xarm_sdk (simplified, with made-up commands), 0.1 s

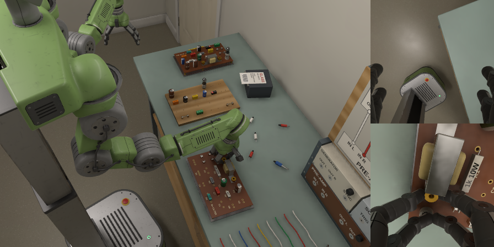R 472 -258 44, 1 16 -99, -100 7 0, 12, tips 18 -15 146, 18 13 146, -18 5 144, -18 -6 144. L 441 447 190, 0 0 -100, 80 -60 0, 126, tips 18 74 147, 18 -74 147, -18 -74 147, -18 74 147. Base. Camera -60 -759 1124, 37 52 -77, 81 -59 -1
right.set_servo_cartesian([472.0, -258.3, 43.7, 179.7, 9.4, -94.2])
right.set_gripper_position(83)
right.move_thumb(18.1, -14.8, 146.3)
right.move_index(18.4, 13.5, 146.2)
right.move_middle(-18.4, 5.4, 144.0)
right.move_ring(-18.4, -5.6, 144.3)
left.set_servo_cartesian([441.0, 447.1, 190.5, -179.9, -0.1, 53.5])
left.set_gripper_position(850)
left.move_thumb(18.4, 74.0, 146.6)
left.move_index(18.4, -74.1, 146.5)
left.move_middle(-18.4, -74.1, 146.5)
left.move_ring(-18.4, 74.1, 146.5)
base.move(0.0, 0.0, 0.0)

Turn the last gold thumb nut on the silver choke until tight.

right.set_servo_cartesian([480.1, -261.3, 44.1, 180.0, 9.4, -123.3])
right.set_gripper_position(0)
right.move_thumb(18.1, -2.6, 140.8)
right.move_index(18.4, -3.5, 138.7)
right.move_middle(-18.4, -6.6, 137.6)
right.move_ring(-18.4, 5.8, 137.8)
left.set_servo_cartesian([440.8, 446.8, 190.7, -179.9, -0.2, 53.5])
base.move(-0.1, 0.0, 0.0)
